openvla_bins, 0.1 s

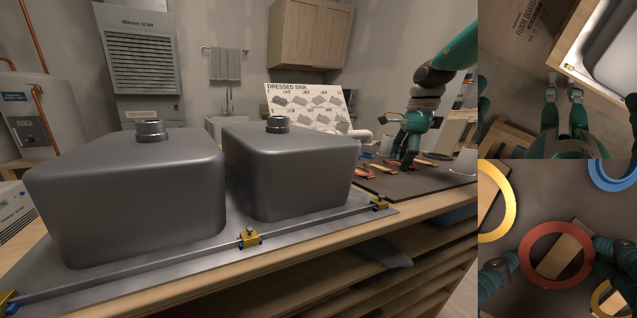R 487 6 487, 0 93 35, 55 -30 78, 68, tips 0 -44 146, 12 41 147, -12 41 147. L -309 -179 49, 0 94 34, 70 -25 67, 126, tips 0 75 145, 12 -74 147, -12 -74 147. Base. Head -46 20. Camera 197, 0 -94 -34

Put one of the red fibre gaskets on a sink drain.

128 128 128 128 128 128 108 128 128 128 128 129 128 128 128 128 128 128 128 128 128 128 255 128 128 128 128 128 128 128 128 128 128 128 128 128 128
